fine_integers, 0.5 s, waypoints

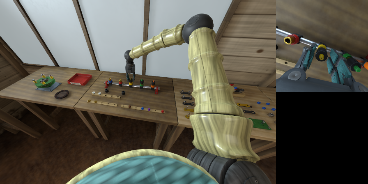R 862 -259 117, 0 1 -100, -48 -87 -1, 44. Head -22 43. Camera 127 -33 666, 67 -28 -69, -38 -93 0
86205,-25938,11652,-30333,7834,37,4437,-3888,7550

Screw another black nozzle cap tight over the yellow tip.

86199,-25897,11763,-30244,-8346,-54,4438,-3885,7548
